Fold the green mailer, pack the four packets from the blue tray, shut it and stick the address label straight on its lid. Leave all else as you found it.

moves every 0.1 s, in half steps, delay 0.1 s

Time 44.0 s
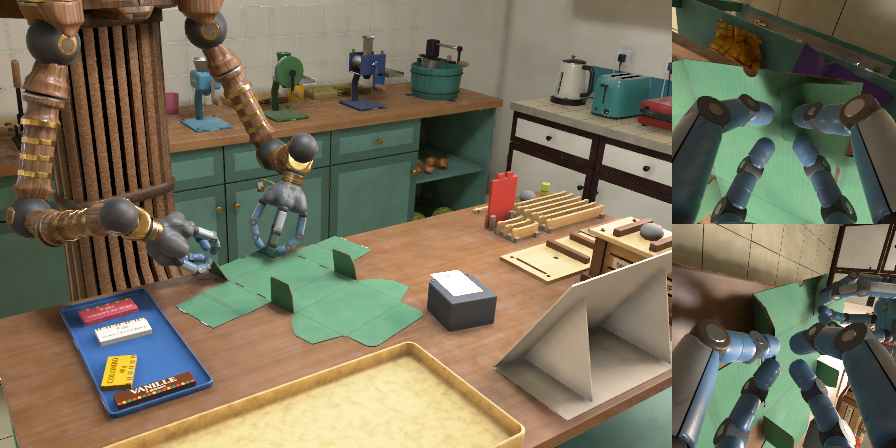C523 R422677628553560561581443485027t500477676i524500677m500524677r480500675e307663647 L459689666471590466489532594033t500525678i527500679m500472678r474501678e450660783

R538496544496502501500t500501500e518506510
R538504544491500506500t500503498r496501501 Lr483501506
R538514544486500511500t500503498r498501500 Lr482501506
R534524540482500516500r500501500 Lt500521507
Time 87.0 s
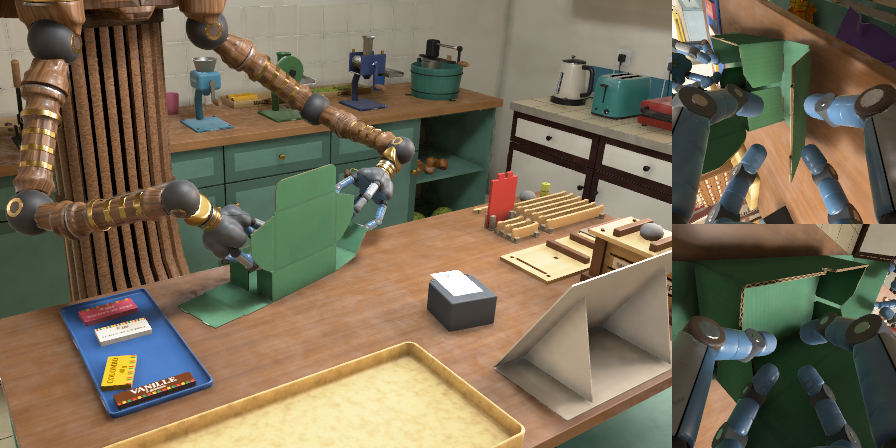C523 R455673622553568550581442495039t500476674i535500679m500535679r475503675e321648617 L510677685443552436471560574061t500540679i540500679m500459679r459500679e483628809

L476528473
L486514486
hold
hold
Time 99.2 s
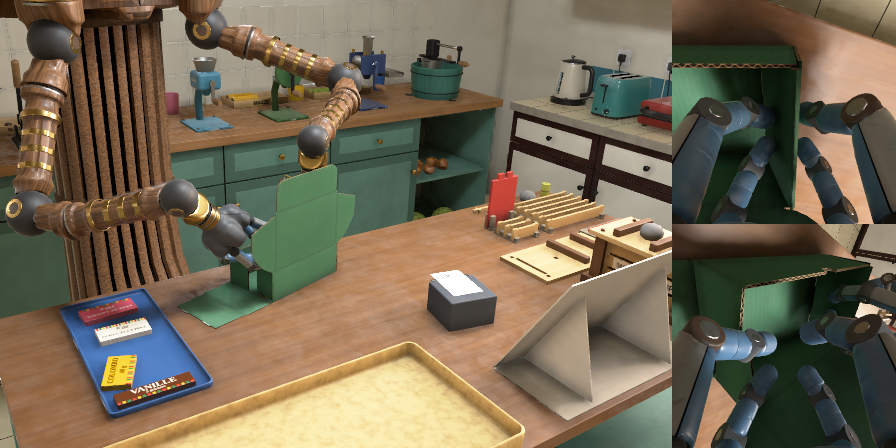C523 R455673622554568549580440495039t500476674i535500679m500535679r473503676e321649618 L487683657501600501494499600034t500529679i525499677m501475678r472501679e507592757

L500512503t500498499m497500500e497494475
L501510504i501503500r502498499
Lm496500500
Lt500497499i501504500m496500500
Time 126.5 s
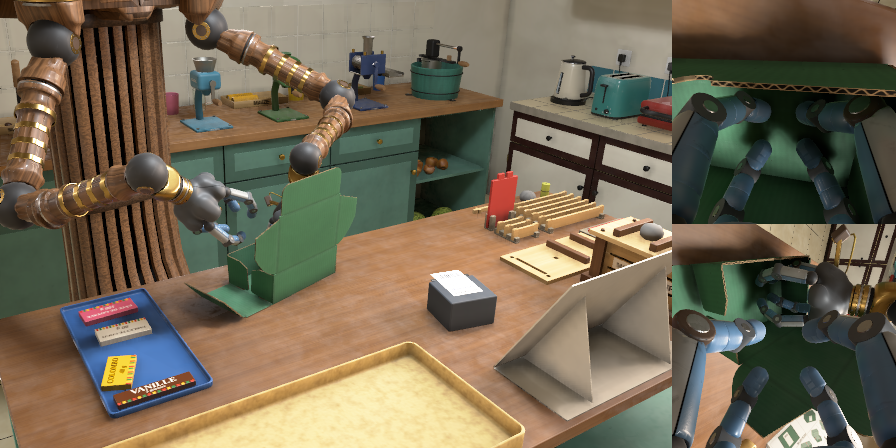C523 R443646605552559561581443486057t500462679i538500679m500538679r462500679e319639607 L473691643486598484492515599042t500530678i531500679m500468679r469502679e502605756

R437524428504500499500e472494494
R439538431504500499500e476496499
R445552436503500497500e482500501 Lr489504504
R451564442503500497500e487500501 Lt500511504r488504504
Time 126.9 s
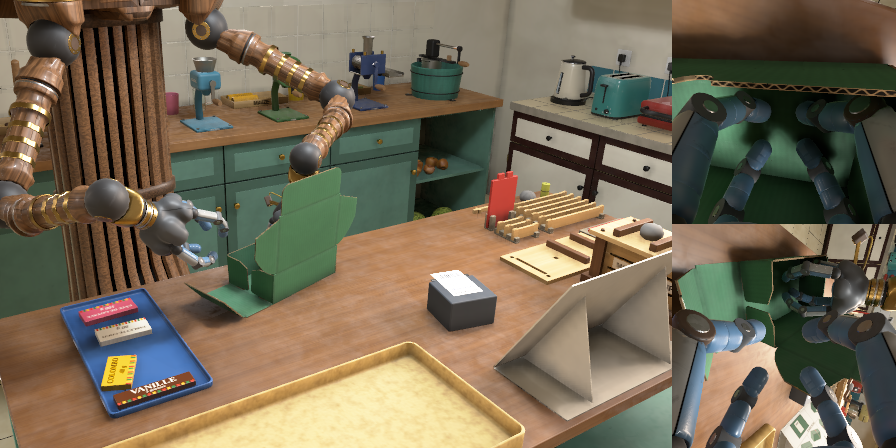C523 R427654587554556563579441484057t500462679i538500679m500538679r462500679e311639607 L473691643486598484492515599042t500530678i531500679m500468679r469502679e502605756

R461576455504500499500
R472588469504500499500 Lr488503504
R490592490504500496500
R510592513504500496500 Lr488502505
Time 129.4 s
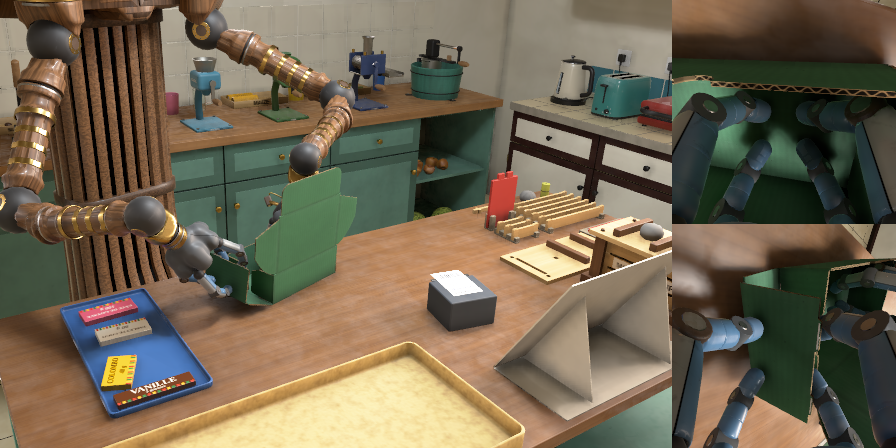C523 R438675600544573552587452494062t500459679i541500679m500541679r458498679e317644612 L473691643486598484492515599042t500530678i531500679m500468679r469501678e502605756

Lr483496507
R501500501501498499500r503503499
hold
Lt500515505r482495506
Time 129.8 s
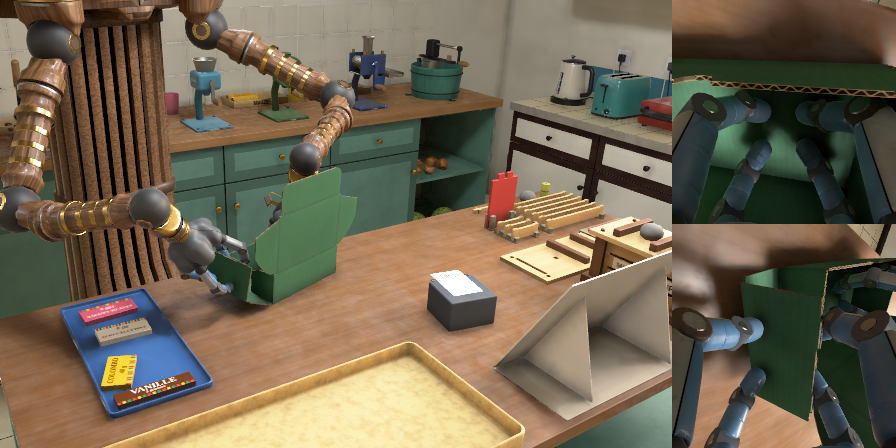C523 R438675600543574551588453494062t500459679i541500679m500541679r459499679e317643611 L473691643486598484492515599042t500530678i531500679m500468679r469501679e502605756

R503496506497500503500r502503499
R513488516487500510500
R521480527479498518500
R525478531474498523500r502503500 Lr481494506
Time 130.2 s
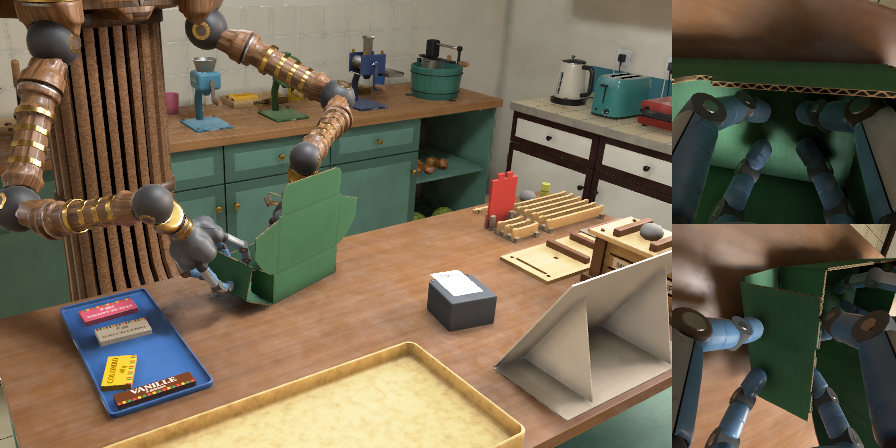C523 R439674601541578548589455496062t500459679i541500679m500541679r459500679e318642610 L473691643487598484492515599042t500530678i531500679m500468679r469501679e502605756

R528480534473500524500e544456456
R530484535473500524500
R530488535473498524500
R530492535473498524500 Lt500516505
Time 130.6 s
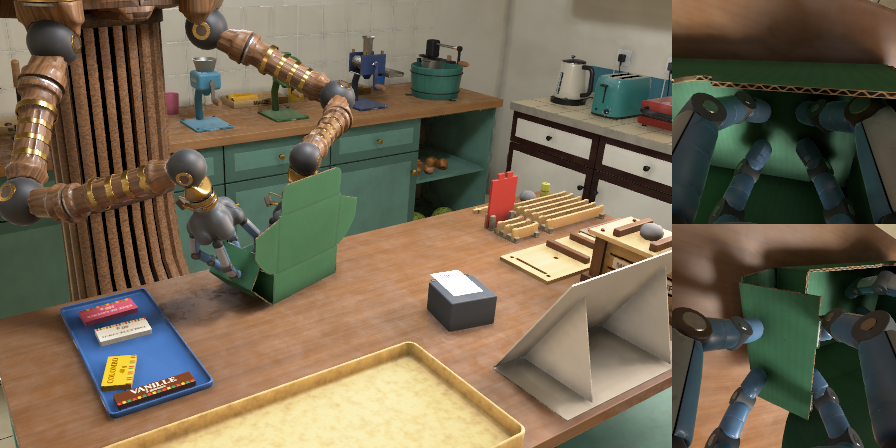C523 R444670607526592530596472503063t500459679i541500679m500541679r459500679e327634602 L473691643487598484492515599042t500530678i531500679m500468679r469501679e502605756

R531494537473498524500m499499500 Lr480493506
R530498538474498523500e582454480
R530502538474498523500e585440478
R530506538473498524500e592430479
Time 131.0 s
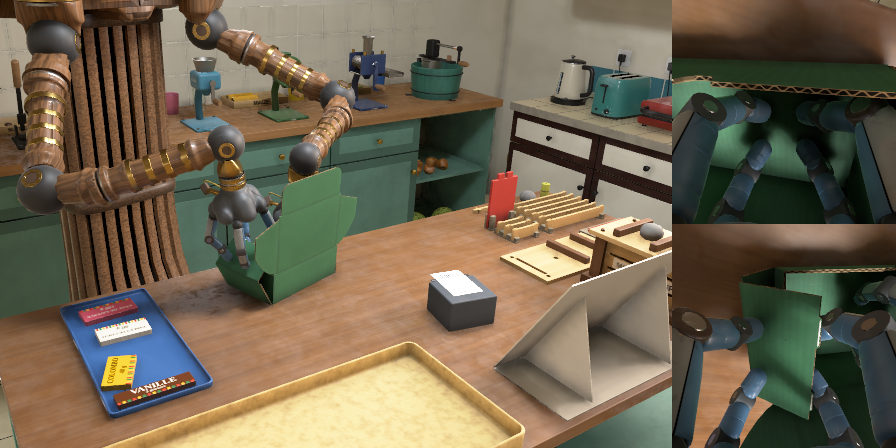C523 R449668613509599510599490508063t500459679i541500679m500541679r459500679e343624596 L473691643487598484492515599042t500530678i531500679m500468679r469501678e502605756

R527504533479498518500m499499499e581428482 Lr479492507
R508492511500500500500e514456480
R489478489521500485500i500499499r502502500e445498481 Lt500516506
R476472473530498476500i500499500e415526488
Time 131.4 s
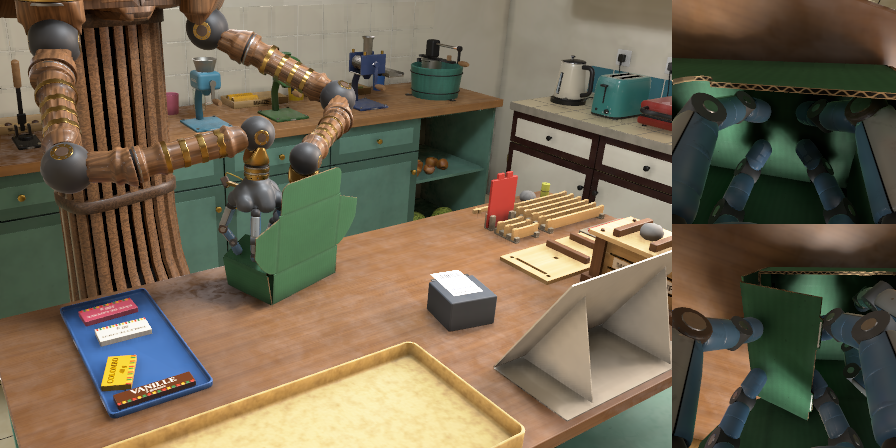C523 R453667618500600498600500508062t500459679i541500679m500541679r460502679e351611591 L473691644486598484492515598042t500530678i531500679m500468679r469500678e502605756

R473474470531500475500e411536498
R473478467531500475500m501500500e412538505 Lr478492507
R473482467531500475500r500499500
R472484466530500476500 Lt500516506
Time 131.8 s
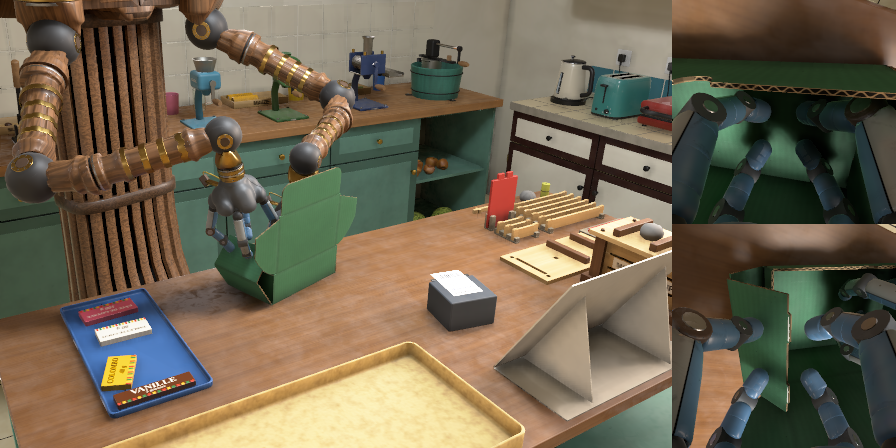C523 R449662613516597518598482507062t500459679i541500679m500540678r461502679e336617590 L473691643486598484492515599043t500530678i531500679m500468679r469500678e502605756

R470486465530500476500r499499500
R469490463530500476500
R466494463530500476500r499499500
R465498459530500476500 Lr478494507
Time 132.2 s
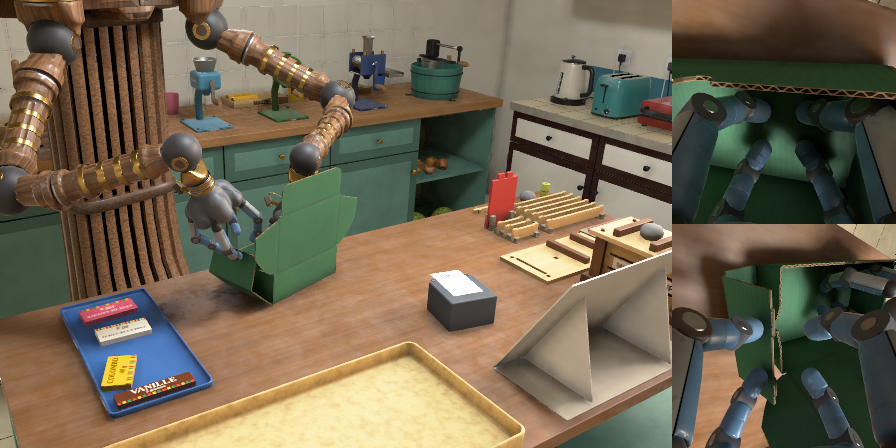C523 R443659606533586539593463501062t500459679i541500679m500540678r460501679e321627596 L473691643486598484492515598043t500530678i531500679m500468679r468499679e502605756

R462504453527500476500e459532530
R455514449527500476500e466528528
R451524445528500477500
R453540445524500482500 Lr479495506
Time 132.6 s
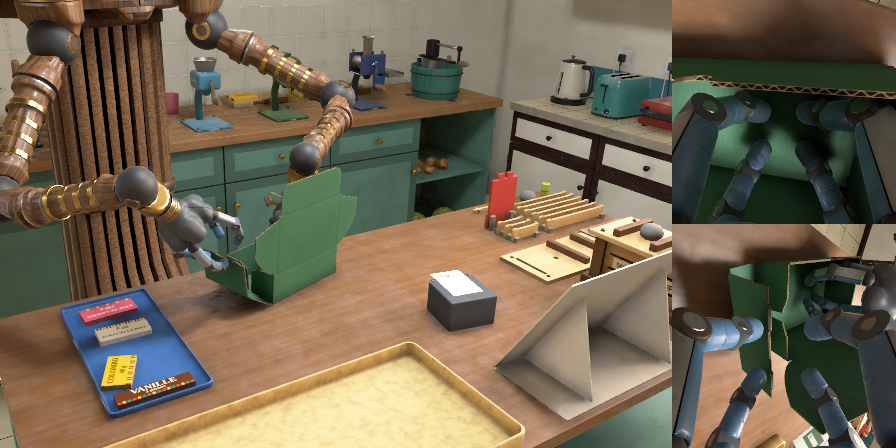C523 R433660594549565558584446490062t500459679i541500679m500540678r460500679e309636605 L473691643487598484492515598043t500531678i531500679m500468679r468499679e502605756

R462556453517500486500 Lr479496506
R479574476513500490500
R497580500509500494500e514518517
R514558517503500497500 Lr479497506
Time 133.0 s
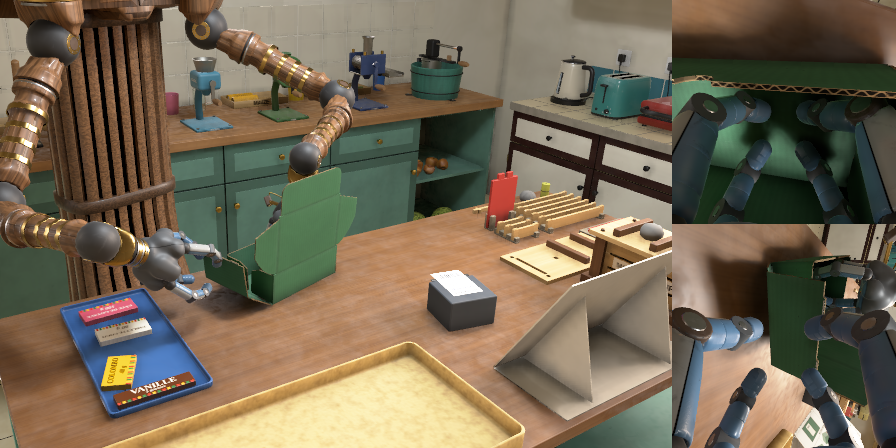C523 R427673586555551566577439482062t500459679i541500679m500540678r460500679e310641610 L473691643487598484492515599043t500531678i531500679m500468679r467498679e502605756

R518530524
R513512518499500501500 Lr480498506
Lt500515505
Lr481499506
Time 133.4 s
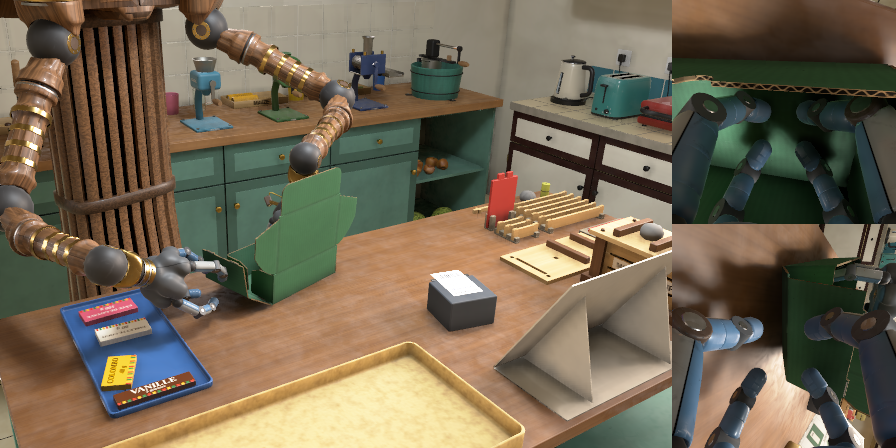C523 R429679590556550567577438481062t500459679i541500679m500540678r460500679e311643612 L473691643486598484492515599043t500531678i531500679m500468679r467498679e502605756

hold
Lr481499506
Ri499500500r501500500 Lt500514505r481500506
R513502513t500506500i493500500m500495500r506500500
R531504528t500511500i488500500m500489500r512500500
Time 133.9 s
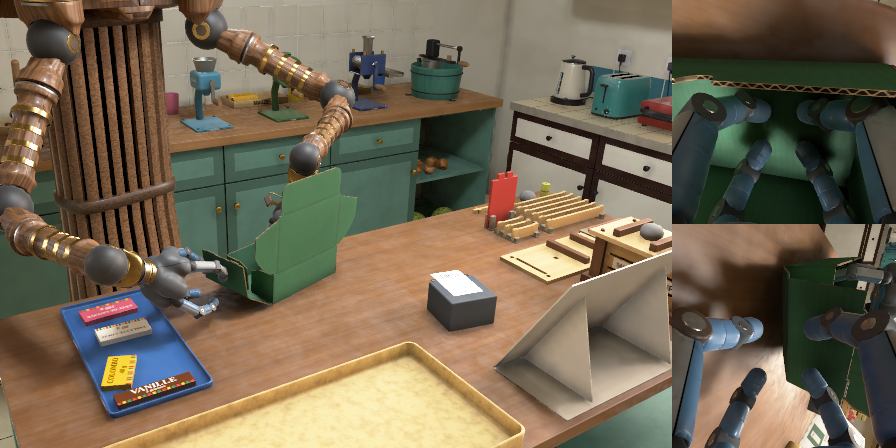C523 R429679590556550566577439482061t500459679i540500679m500540678r460500679e311643612 L473691643487598484492515599044t500531678i531500679m500468679r467499679e502605756

R541502541t500511500i488500500m500489500r511500500 Lr482500506
R541494547t500505500i494500499m500496500r506500499e513508507 Lt500513505
R539488548t500504500i497500499m500496500r503500499 Lr482501506
R538488547t500505498i492500496m500493497r509500496
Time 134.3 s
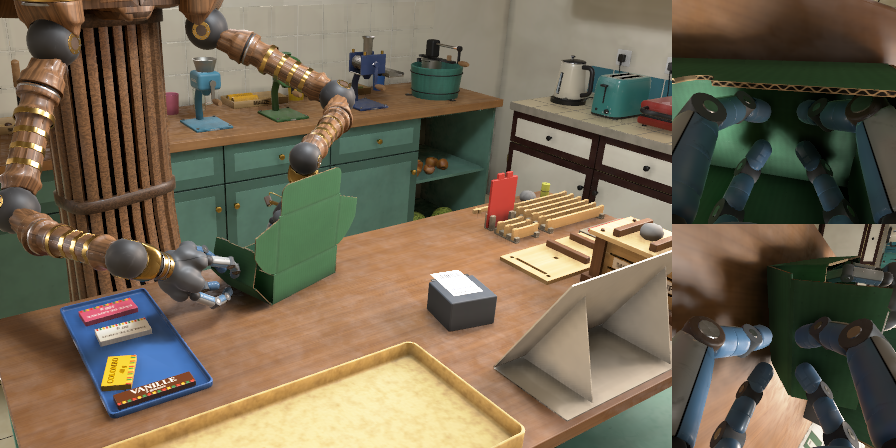C523 R438679598556550566577439482040t500470679i529500679m500530678r471500679e314645613 L473691643487598484492515599044t500531678i531500679m500468679r467499679e502605756

R539486548497500503500t500511494i483500492m499484492r517500492
R539484548491500508500t500515492i477500488m499478488r523500488 Lr483502506
R534482543484500513500t500510495i485500492m500485493r515500492e511488483 Lt500512505
R528484534476500518500t500503499i495500498m500495499r506500498e510476470
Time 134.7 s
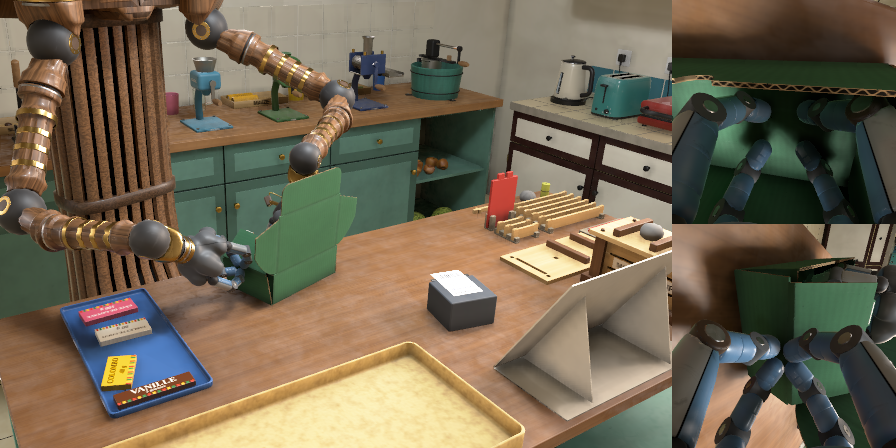C523 R446676608553555564579441484009t500484672i510499669m500512669r489499670e317646615 L473691643487598484492515599044t500531678i531500679m500468679r467499679e502605756

R520488526473500521500t500488507i518501510m500516510r482501510e516468465
R514492517473500524500 Lr484503506
R511498514473500524500i519502510m501519510
R511506517473500524500i518501509m501519509 L496526504t500511504
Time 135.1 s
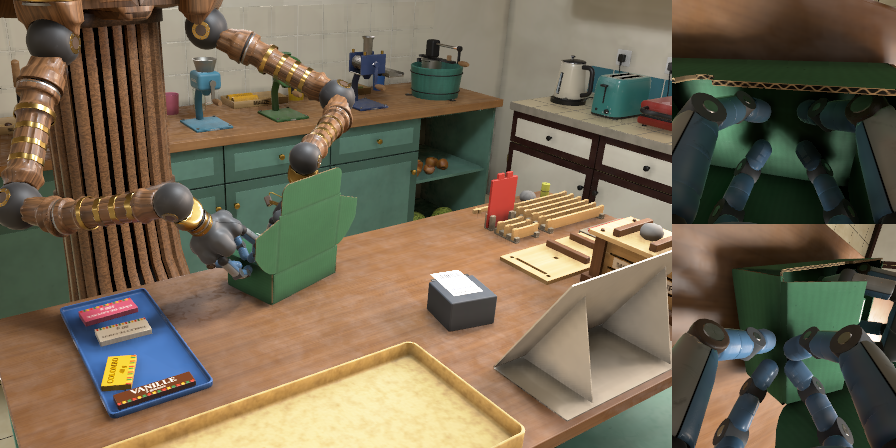C523 R449673611543575551588453495022t500474678i515499673m500516673r475500678e320639607 L473691643487598484492515599044t500532679i531500679m500468679r467499679e502605756

R513510518473500524500i520501509m500520509r498500500
R513514518473498524500i522501509m500522510 Lr484503505
R511520520473498524500i523500510m499523510 Lt500510504r485503505
R513526518473500524500i524499510m498522509e551464475
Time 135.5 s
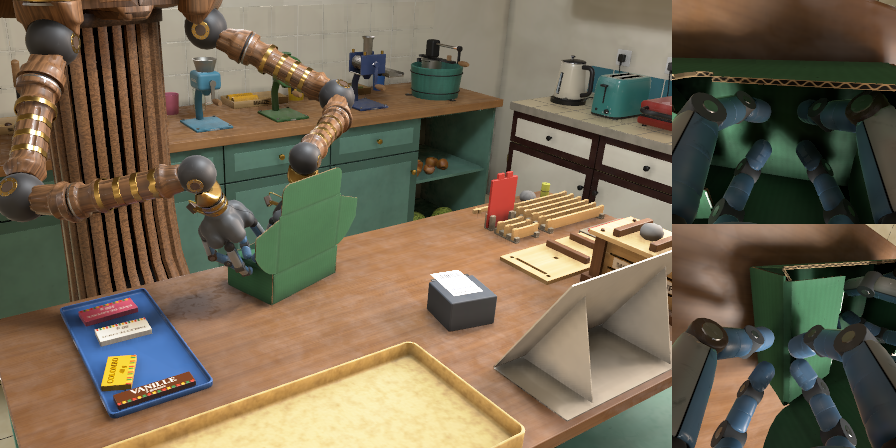C523 R449674612529590533595469503036t500473679i518501673m502529679r472500679e327631600 L473691643487598484492515599044t500532678i531500679m500468679r467499679e502605755

R510528516476500521500i527500512 Lt500510504
R508532514482500518500i529501512m496505502 Lr485504505
R506534514489500514500i531502513m494504502 Lt500510504
Ri533503513m493503502 Lt500509504r486504505
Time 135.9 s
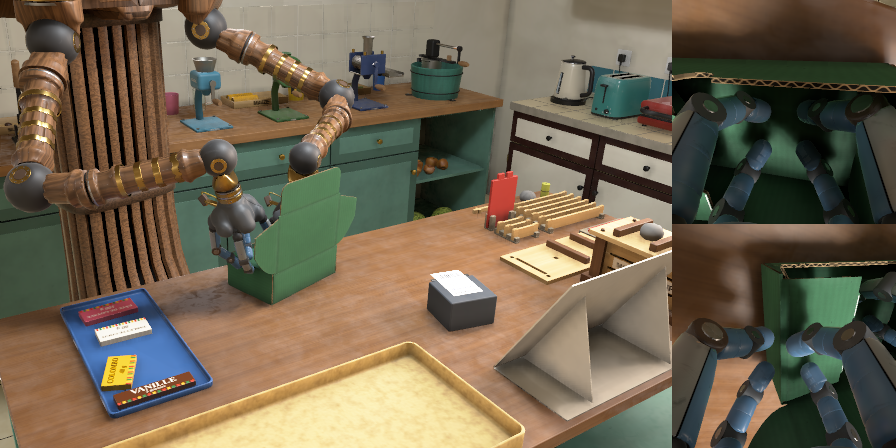C523 R451674613518597518598480507043t500473679i518498673m504535680r472500679e335624595 L473691643487598484492516599044t500531678i531500679m500468679r467499679e502605755

Ri535504514m492502503 Lr486505505
Ri538505514m492500502
R500536511499500507500i540505514m491499502
Ri542506514m490498501
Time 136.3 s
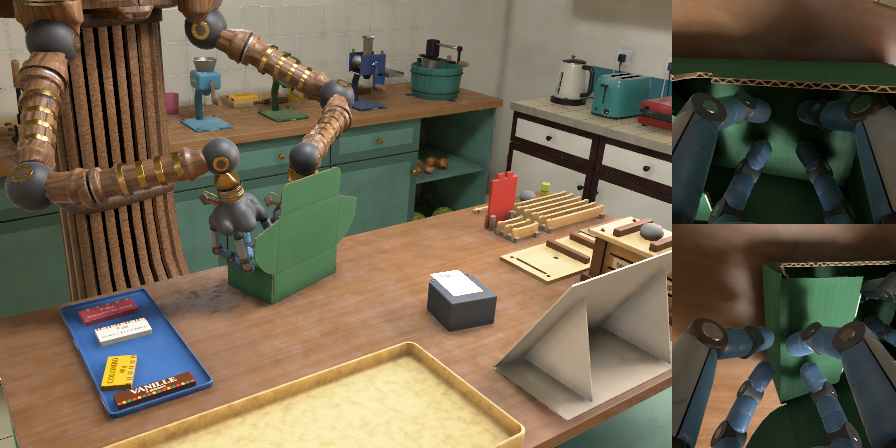C523 R451673613518597518598481507042t500473679i519498674m504535680r472500679e336623594 L473691643487598484492515599044t500531678i531500679m500468679r467499679e502605755

Ri543506514m489496501 Lt500509504r487506505
Ri544507514m488495500
Ri544507514m488494500
Ri545508513m487492499
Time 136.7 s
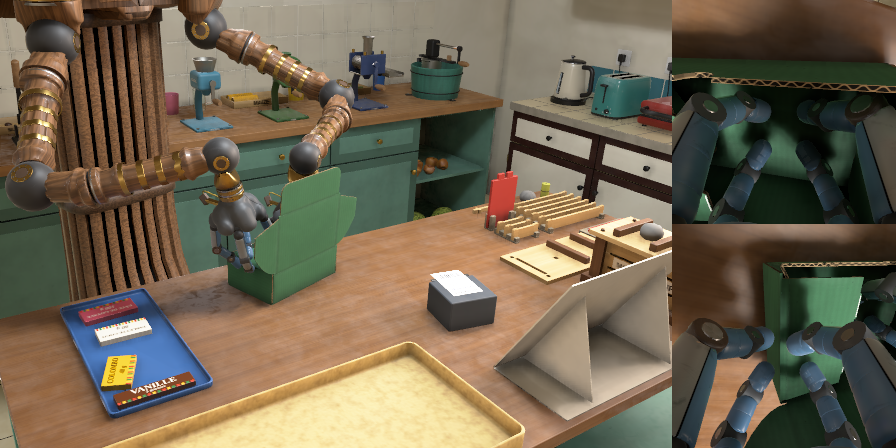C523 R451673613518597517598481508042t500473679i519498674m504534681r472500679e336623594 L473691643487598484492515599044t500531678i531500679m500468679r467499679e502605755

Ri546508513m486491498 Lt500508504
Ri535503507m489491498
Ri492497498 Lr488507505
Ri471495494m491493500 Lr488508504
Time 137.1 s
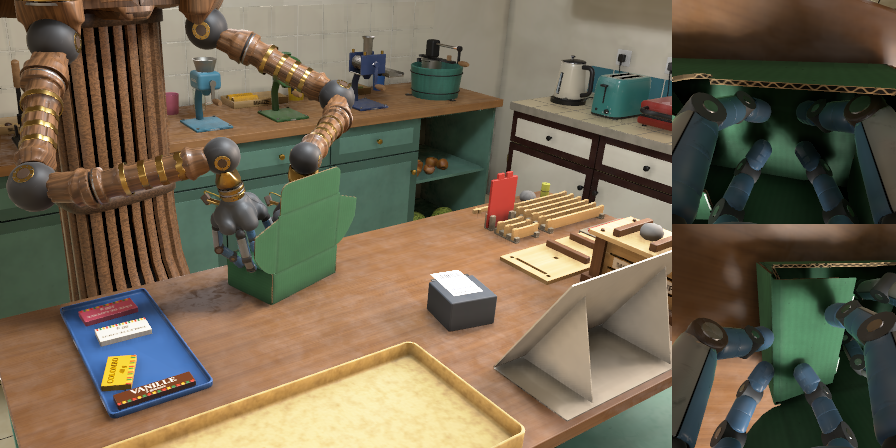C523 R452674614519597517598479508038t500472679i563506687m499530679r472499679e336623595 L473691644486598483492516598043t500530678i531500679m500468679r467498679e502605756

R493530499510500504500i468495493 Lr488509504
R490522496520500494500t500502499i476495492m498495499r503501499
R489516494525500489500t500505498i481497492m501492496r507501497
R489512494528500486500i489498495m502491496r508500497 Lt500509503r489510504
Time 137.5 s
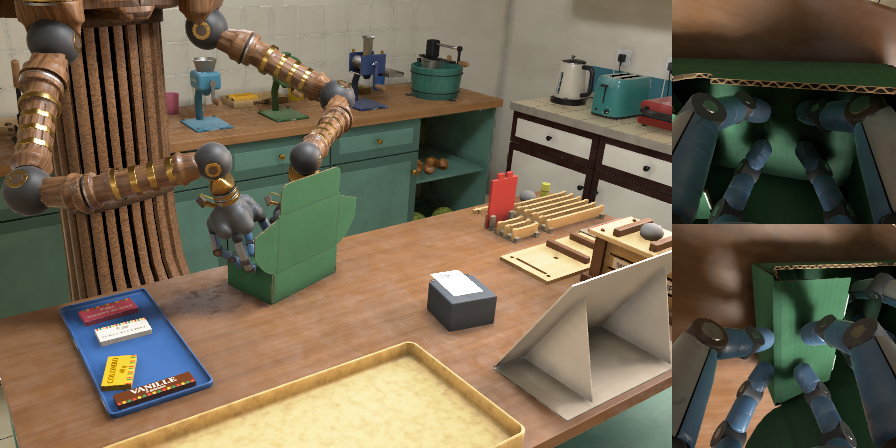C523 R451674614527592528595471505037t500474678i529501678m498531680r473500678e330629598 L473691643486598484492515599043t500531679i531500679m500468679r467499679e502605755

R490506496528500483500 Lt500509503
R492502494528500480500r505501498
R492500494530500479500i499500500m499497499e470532530
R493502493528500477500t500495502i504500503m499505502r496501502
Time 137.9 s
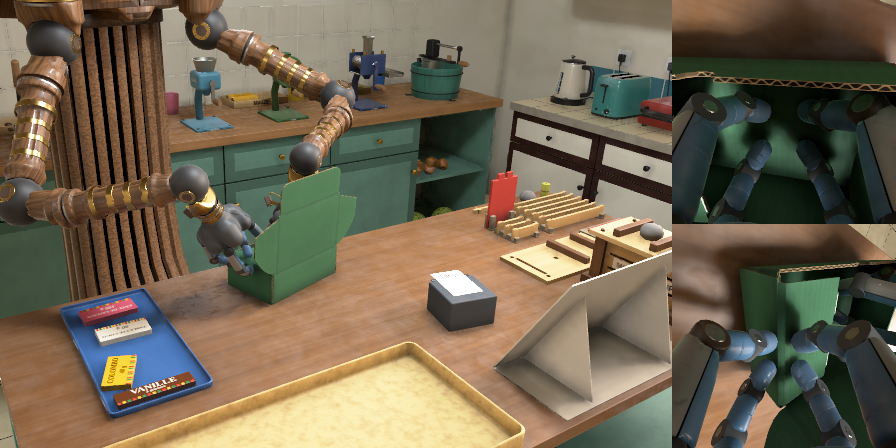C523 R449674612540579547590456497026t500477677i524500676m500523677r476499677e322637604 L473691643486598484492515599045t500532678i531500679m500468679r467500679e502605755

R496502496518500484500r495502502 Lt500507503
Rr494502502 Lr490509504
Rm500502501r496502502
Lt500506504
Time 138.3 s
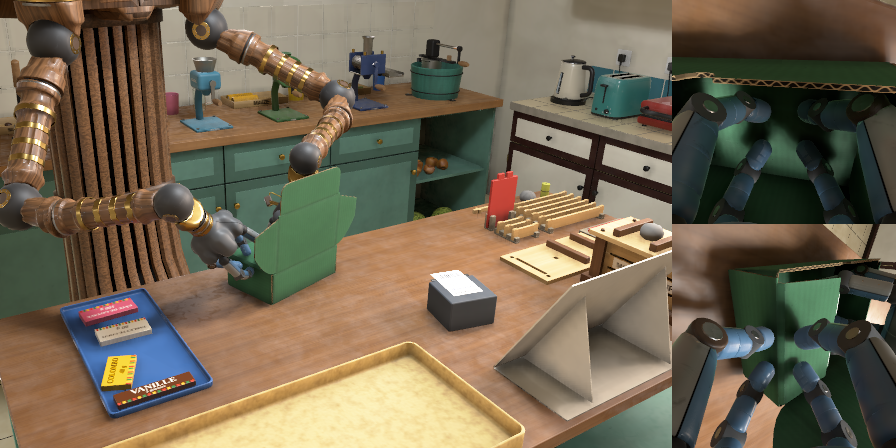C523 R449674612545572553587451494036t500472679i527500679m500528679r471500679e320640607 L473691643486598484492515599045t500532678i531500679m500468679r467500679e502605756

hold
Rr500501500 Lt500506503
R501502501504500496500 Lr491509503
R499508499514500489500
R496512499521500482500r501501499 Lt500506503
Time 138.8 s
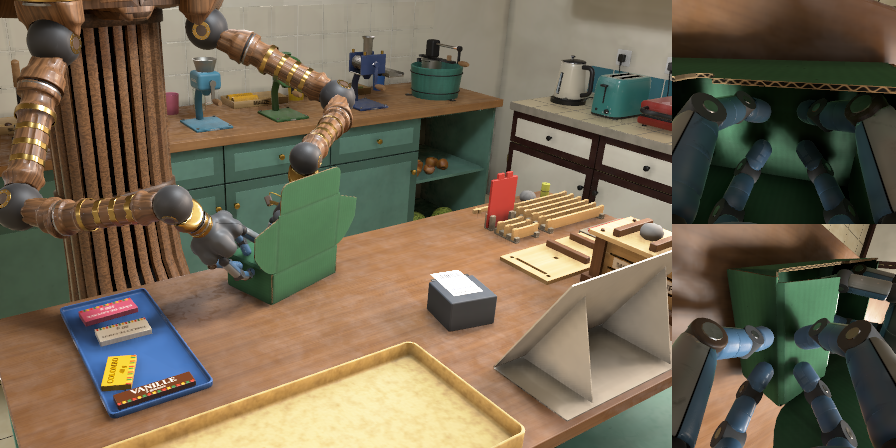C523 R449674612547570555586449492036t500472679i528500679m500528679r471500680e320640608 L473691643486598484492515599044t500531679i531500679m500468679r467500679e502605756

R496514499524500479500
R497516497524500479500
R497518500526500480500r501500500 Lr492509503
R500520503523500483500
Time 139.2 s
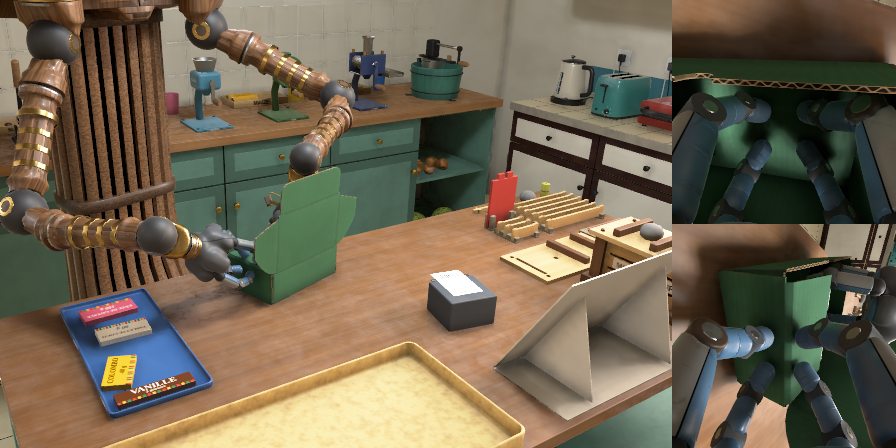C523 R448676611556551566577439482037t500472679i528501679m500528679r472501678e318647615 L473691643486598484492515599044t500531679i531500679m500468679r467500679e502605756

R501522504
R504522507m499498499e506500497
R503522508500498500500i497497499r497499502
R503524508i496496498m496496498r496499503
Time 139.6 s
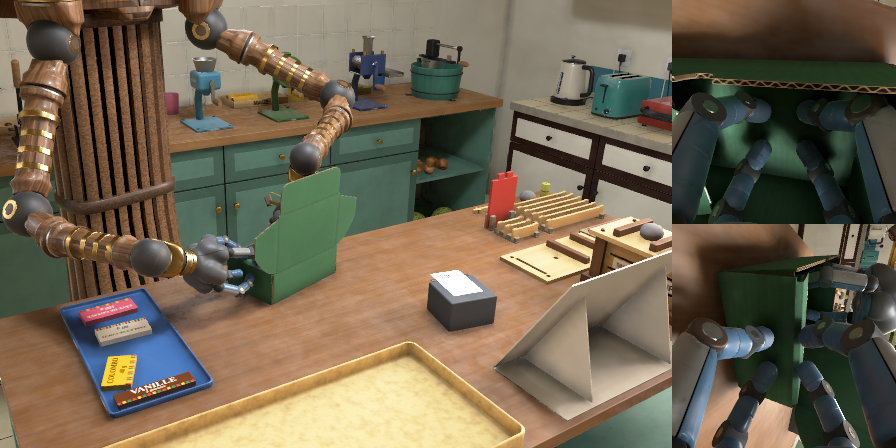C523 R448678610559542569573435476039t500472679i531503680m503531680r475501677e319649619 L473691643486598484492515599044t500531679i531500679m500468679r467500679e502605755

R504524507i494494498m495494498r495498503 Lt500506503r493509503
R504522507i492493497m493492497
Ri490492497m493490497r494498504
Ri488492496m492489496r493499504
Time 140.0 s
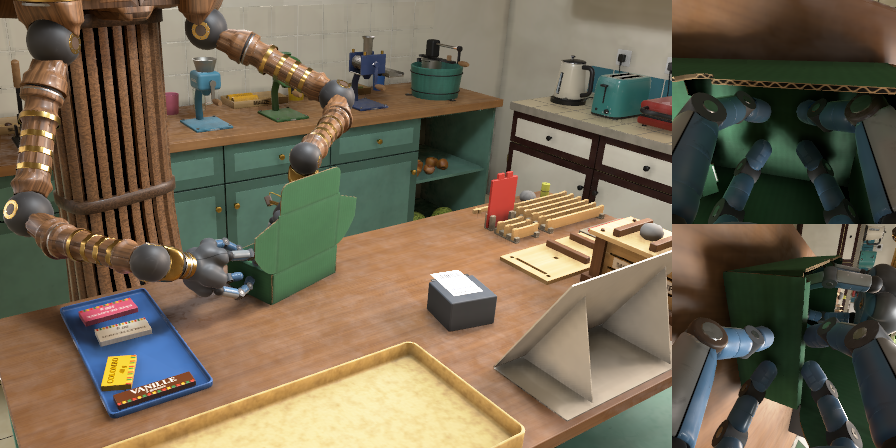C523 R448680610560540569572435476042t500472679i534506681m506534680r475500677e319650619 L473691643486598484493515599044t500531678i531500679m500468679r467500679e502605755

Ri487491496m491488496
Ri486490495m490487496r492499504 Lr494509503
Ri485489494m490486495r492499504 L496510504t500498501i496500500m500504500r502503501
Ri484489494m489485495r491500504 L497474503494500506500t500493497i488500495m500513495r512501495
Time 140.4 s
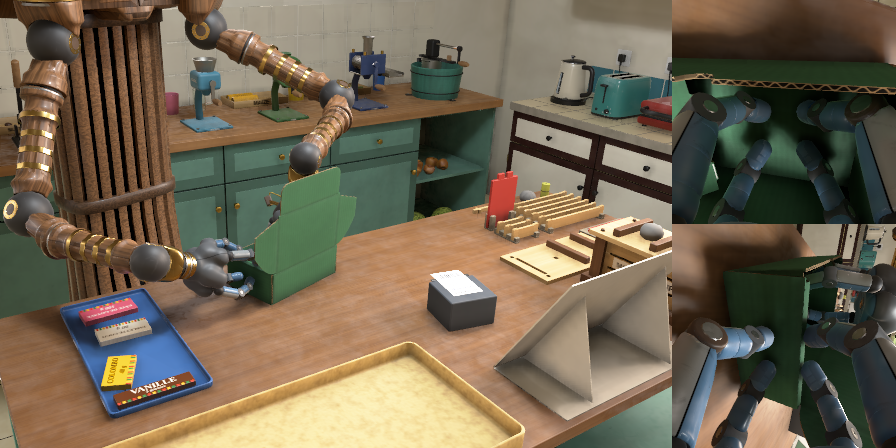C523 R448680610560541569572435476041t500472679i534505681m506533681r475499678e319650619 L473691643486598484493515599042t500531679i531500679m500468679r468501679e502605755

Ri483488493m488484494 L497444500487498513500t500481490i472500485m500528485r528500485e508492534
R501516510i481487492m487484493r490501504 L499438496479498518500t500475486i467500479m500533479r535498478
Ri481487492m487484493 L499456496476500521500t500507504i509500505m500491505r492499505
Ri480486491m486483492r489501505 L499480496483500517500t500511506i513499508m500488508r487499508
